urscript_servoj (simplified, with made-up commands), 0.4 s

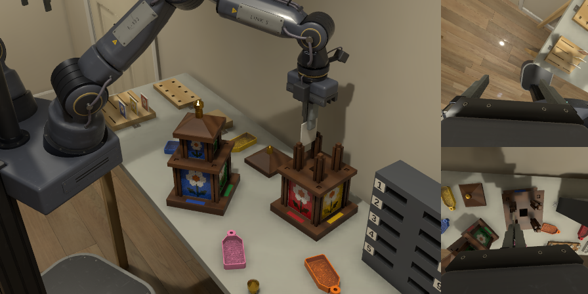R joints 25 40 -65 62 32 77 -64, 319 -674 250, 0 0 -100, -25 -97 0, 2. L joints 6 8 -10 93 -19 74 -12, 401 382 334, 0 0 -100, 0 -100 0, 110. Torso joints 579. Base. Camera -635 -1119 885, 67 49 -56, 57 -82 -4
right: servoj([0.4317, 0.6962, -1.1392, 1.0870, 0.5629, 1.3478, -1.1187])
right: rq_move(251)
left: servoj([0.1059, 0.1354, -0.1804, 1.6279, -0.3239, 1.2942, -0.2076])
left: rq_move(0)
set_torso([0.579])
set_base([0.000, 0.000, 0.0000])

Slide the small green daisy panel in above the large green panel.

right: servoj([0.4417, 0.7122, -1.1256, 1.1021, 0.5719, 1.3187, -1.1247])
right: rq_move(255)
set_base([0.000, 0.000, 0.0001])
